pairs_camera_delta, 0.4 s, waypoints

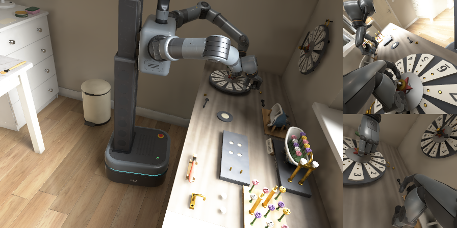R 441 -134 1371, -14 79 60, 84 -22 49, 21, tips 17 20 108, 26 72 109, 6 44 75, -13 40 67. L 413 -253 1607, -15 78 60, 15 -58 80, 20, tips 17 -21 107, 26 -72 109, 6 -44 75, -13 -40 66. Base. Camera 1530, 15 -79 -60

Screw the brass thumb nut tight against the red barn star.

R: position x=+0 y=+0 z=+0 grip=+1 thumb thumb_x=+0 thumb_y=-1 thumb_z=+0 index index_x=+0 index_y=-1 index_z=+0 middle middle_x=+0 middle_y=+0 middle_z=+0 ring ring_x=+0 ring_y=+0 ring_z=-1 | L: position x=-1 y=-2 z=+5 rotation rx=+5.5 ry=-30.2 rz=-23.7 thumb thumb_x=+0 thumb_y=+0 thumb_z=+0 index index_x=+0 index_y=+0 index_z=+0 middle middle_x=+0 middle_y=+0 middle_z=+0 ring ring_x=+0 ring_y=+0 ring_z=+0 | base forward=+0 left=+0 turn_left=+0.0
